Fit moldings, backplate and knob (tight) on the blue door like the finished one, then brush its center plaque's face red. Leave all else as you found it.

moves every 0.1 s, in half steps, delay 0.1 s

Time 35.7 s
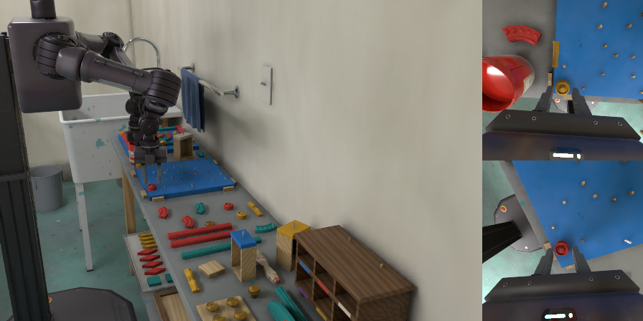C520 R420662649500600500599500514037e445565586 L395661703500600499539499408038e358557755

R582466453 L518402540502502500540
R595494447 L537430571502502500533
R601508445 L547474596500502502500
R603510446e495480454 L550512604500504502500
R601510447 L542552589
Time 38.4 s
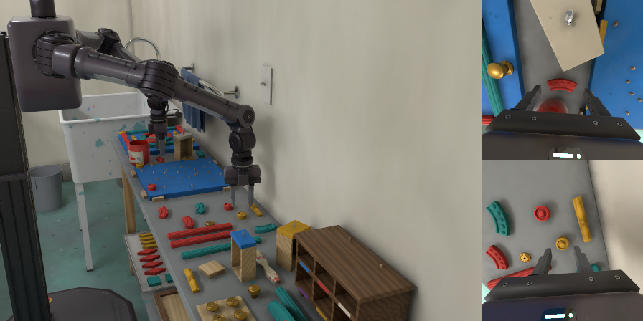C520 R501667606500600500599500514043e445561575 L410668733500600500536500407085e355556757

R496538503500500500460 L500540502500502500460
R496518499500500500460 L498520500500502500460
R495504497502500498460 L496504499500500500460
R496500499500500498462
R496498499500500500500 L498500498500500500460
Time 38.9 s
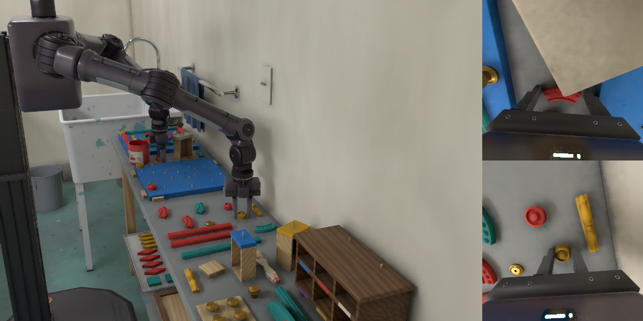C520 R501675607500600500599500514031e444564578 L411675733500600500535500406083e356559755

L498500498500500500490e508496499
R498494500e503496506 L498496498500500500490
R497466505500502500500 L498468500500500500490
R494438515502508502500 L498434510
R481442551509528505500 L494418541500498500500
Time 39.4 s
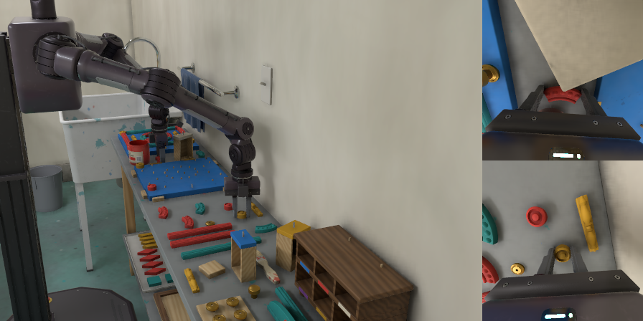C520 R501670607500600500599500513030e445560575 L411670734500600500536500407074e354555757

R473462593515548506500 L489424574
R471478616517556506500 L487446601500496500500e460468514
R472486622519560505500 L485466617e473476510
R475488619521562503500 L486474621500496500500e479482505
R477488617520560501500 L487474613
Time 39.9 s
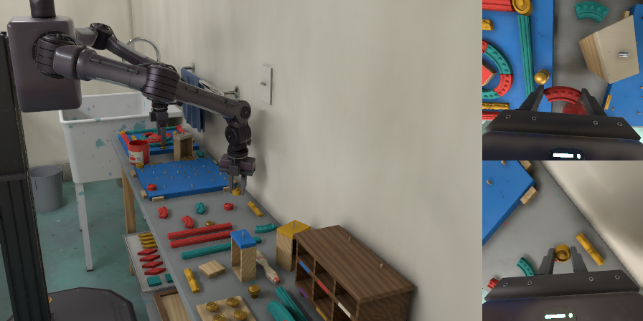C520 R495662635499599516594506466030e445563578 L408655758500600500538500407074e343547761

R479486614522560497500 L488478593
R478488608519558495500 L490484566502498500500
R483488589516548496500e494522527 L495490535
R487490565512536496500e498512529
R493494533508520497500
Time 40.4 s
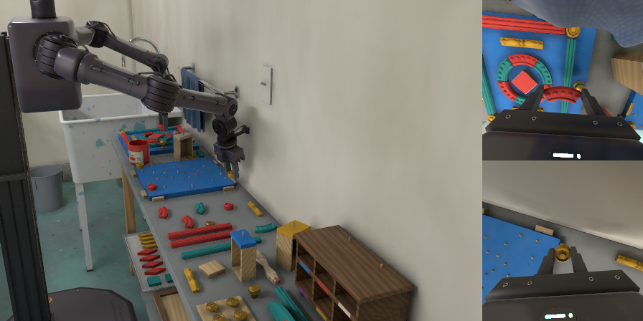C520 R490659662512595528568513428030e444568582 L406651777501600500540500408074e341546762

L499496496
hold
hold
hold
hold
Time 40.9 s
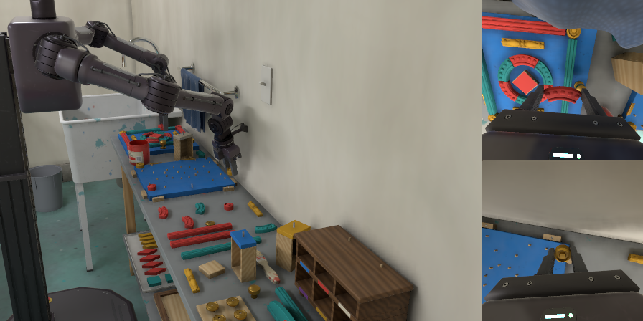C520 R490659666516594530562514423030e443569583 L406651777500600500540500408074e341546762

hold
R499498496
hold
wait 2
B500501500
B499509500
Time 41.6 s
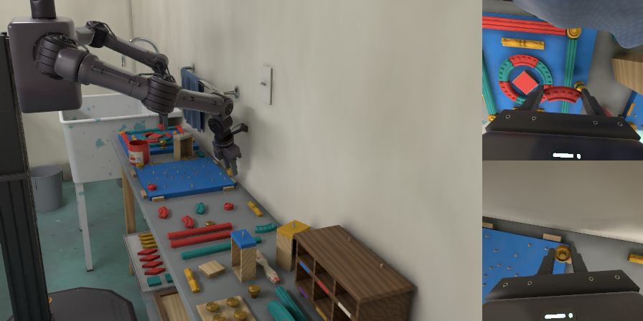C520 R490659666516594530562514423030e443569583 L406651777500600500540500408074e341546762

B499521501
B498531501
L493502507498500500500 B498533501
B498524501
hold
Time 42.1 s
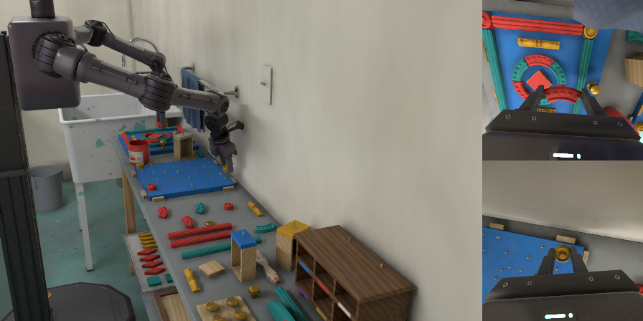C520 R484659677516594530562514423030e438569594 L400651788500600500540500408074e336546772

hold
hold
hold
hold
hold
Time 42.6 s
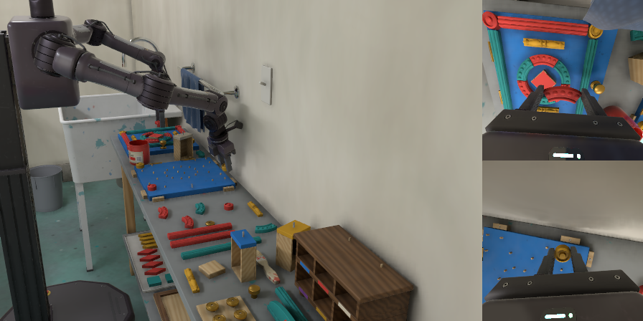C520 R484659677516594531562515423030e437569595 L400650788500600501540501408074e335546774

hold
hold
L501496494
hold
R498498498 L496490503
